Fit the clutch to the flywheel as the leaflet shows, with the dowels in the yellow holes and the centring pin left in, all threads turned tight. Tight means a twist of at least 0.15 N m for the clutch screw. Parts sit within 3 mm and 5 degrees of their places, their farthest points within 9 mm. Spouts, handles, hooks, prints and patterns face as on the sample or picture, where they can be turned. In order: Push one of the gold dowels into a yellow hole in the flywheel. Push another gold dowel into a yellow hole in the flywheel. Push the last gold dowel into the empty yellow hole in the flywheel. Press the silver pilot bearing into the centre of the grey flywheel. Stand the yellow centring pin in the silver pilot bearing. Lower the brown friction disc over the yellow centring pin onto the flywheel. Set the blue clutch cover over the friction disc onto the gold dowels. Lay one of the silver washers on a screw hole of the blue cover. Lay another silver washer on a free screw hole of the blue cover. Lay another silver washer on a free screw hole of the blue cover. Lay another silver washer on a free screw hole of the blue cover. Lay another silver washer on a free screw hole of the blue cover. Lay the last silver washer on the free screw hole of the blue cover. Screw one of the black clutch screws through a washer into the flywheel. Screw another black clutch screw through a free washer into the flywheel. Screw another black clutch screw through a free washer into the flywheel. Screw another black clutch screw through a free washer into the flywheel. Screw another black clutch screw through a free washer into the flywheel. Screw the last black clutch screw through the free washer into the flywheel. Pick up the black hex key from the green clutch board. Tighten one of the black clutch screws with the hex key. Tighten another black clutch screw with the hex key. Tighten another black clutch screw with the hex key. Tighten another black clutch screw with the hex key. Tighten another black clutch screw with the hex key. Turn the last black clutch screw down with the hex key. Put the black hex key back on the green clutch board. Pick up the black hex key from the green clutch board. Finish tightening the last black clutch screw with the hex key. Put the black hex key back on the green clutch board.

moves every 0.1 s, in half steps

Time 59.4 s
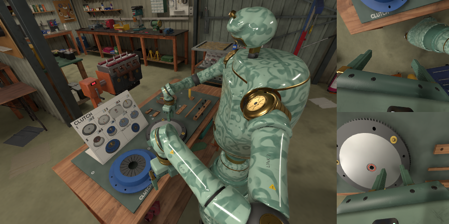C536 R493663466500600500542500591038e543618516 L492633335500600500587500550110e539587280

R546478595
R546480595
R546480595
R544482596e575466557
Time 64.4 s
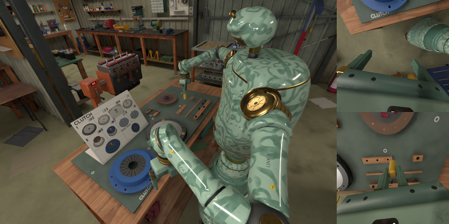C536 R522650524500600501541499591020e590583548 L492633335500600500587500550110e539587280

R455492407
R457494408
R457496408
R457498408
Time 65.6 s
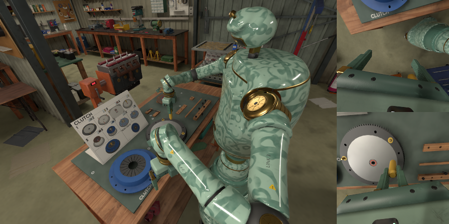C536 R492651463501600501542498591020e539610518 L492633335500600500587500550110e539587280

R459510414
R463510422e461514429
R473508439e474514441
R482504460
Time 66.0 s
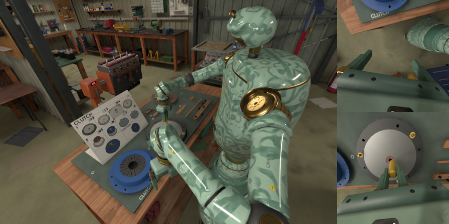C536 R484653447501600501542498591020e529612502 L492633335500600500587500550110e539587280

R492502481
hold
hold
hold
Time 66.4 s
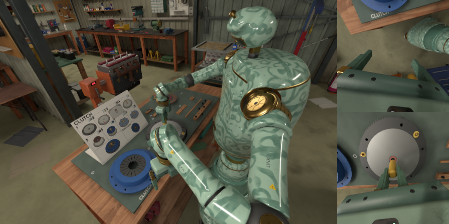C536 R484654446500600501542499591020e528613500 L492633335500600500587500550110e539587280

R501510502
R501522502
R501524502
R503520500
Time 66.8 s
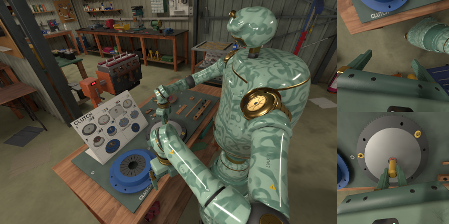C536 R484658446500600501542499591020e529615499 L492633335500600500587500550110e539587280

R503512500
R500508500
R500506500
R502508499
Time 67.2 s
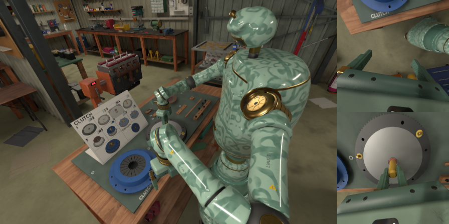C536 R484660446500600501542499591020e530616499 L492633335500600500587500550110e539587280

R501512502
R501512502
R501510502
R500510500
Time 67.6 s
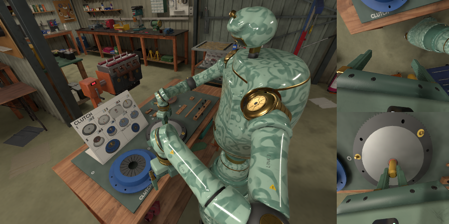C536 R484662446500600501542499591020e531618499 L492633335500600500587500550110e539587280

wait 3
R500504503
R500502503
hold
hold
R500502500
hold
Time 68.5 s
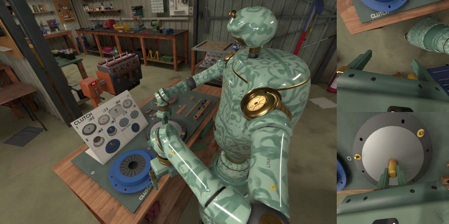C536 R484662446501600501542499591020e531618498 L492633335500600500587500550110e539587280

hold
R501502502
hold
R501504502
hold
R501506502
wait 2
R498504501
R498502501
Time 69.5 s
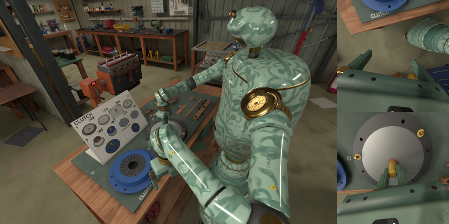C536 R484662446501600501542499591020e531618499 L492633335500600500587500550110e539587280

hold
R500502500
R502502499
R503502500
hold
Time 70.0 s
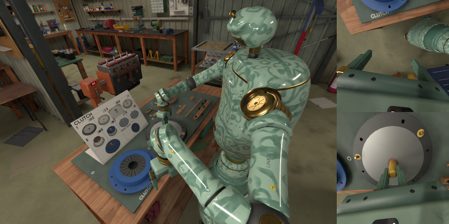C536 R484662446500600501542499591020e531618499 L492633335500600500587500550110e539587280

R503504503
R501504504
R500504503
hold
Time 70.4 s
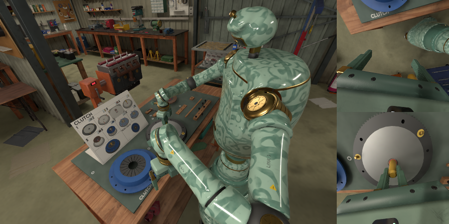C536 R484662446500600501542499591020e531618499 L492633335500600500587500550110e539587280

R500506500e503510495
hold
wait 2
R500504503
R500502506
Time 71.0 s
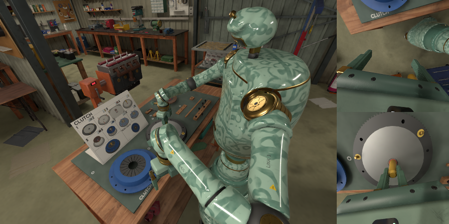C536 R484662446501600501542499591020e531618498 L492633335500600500587500550110e539587280

R498502504
R497502500
R499502498
R502502499
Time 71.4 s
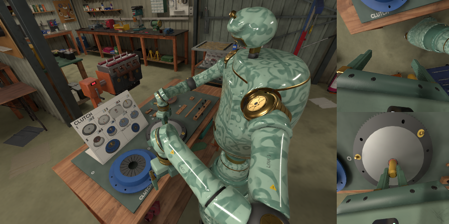C536 R484662446501600501542499591020e531618498 L492633335500600500587500550110e539587280

hold
R506502500
R504504502
R501504504
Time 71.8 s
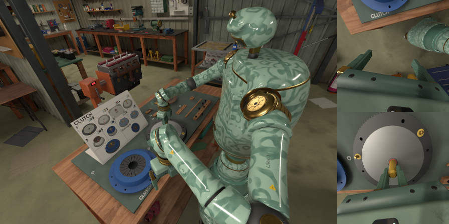C536 R484662446500600501542499591020e531619498 L492633335500600500587500550110e539587280

hold
R498506501
hold
hold
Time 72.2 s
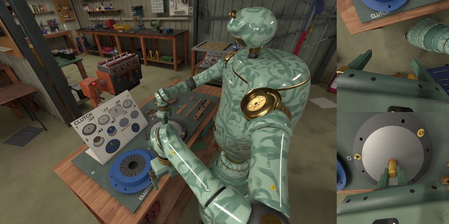C536 R484662446501600501542499591020e531618498 L492633335500600500587500550110e539587280

hold
R500508503501500502518
hold
hold
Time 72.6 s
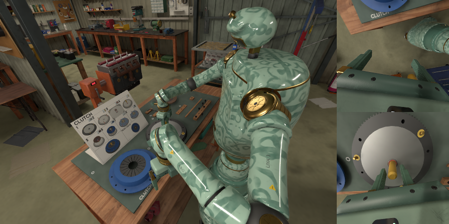C536 R484664446500600501542499591038e531619498 L492633335500600500587500550110e539587280

hold
R502488499
R500470500
R501454507500500500509
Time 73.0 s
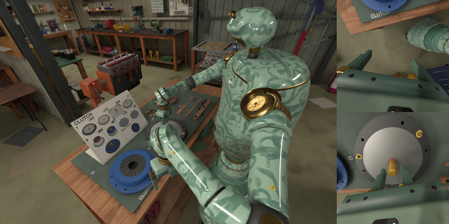C536 R484659446500600501542499591038e530617499 L492633335500600500587500550110e539587280

R501448517
R501456538
R500474565e517486545
R500488587e532496554
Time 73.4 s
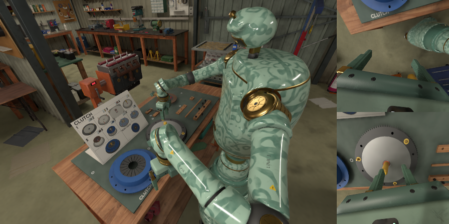C536 R484651457500600501542499591047e531611507 L492633335500600500587500550110e539587280

R502496598e541498557
R501500601e544498555
R501502601e544496552
R501504601e544496546
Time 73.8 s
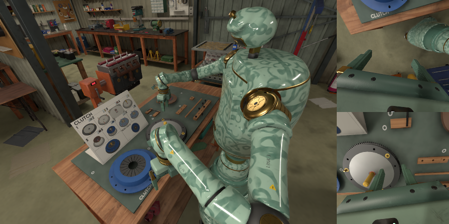C536 R484651477500600501542499591047e540611519 L492633335500600500587500550110e539587280

R501504601e543498539
R501508601e541498533
R501510601e539498530
R500512599e535498526
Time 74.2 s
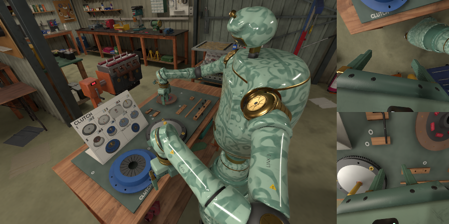C536 R485653502500600501541499591047e549610527 L492633335500600500587500550110e539587280

R500514599e531498521
R502516598e525498518
R503516600e523500515
R500518599
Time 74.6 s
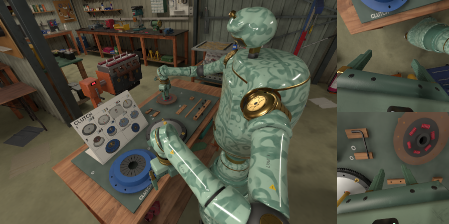C536 R485656524501600501541499591047e556610531 L492633335500600500587500550110e539587280

R502522598
R500522594
R501522591
R499520574
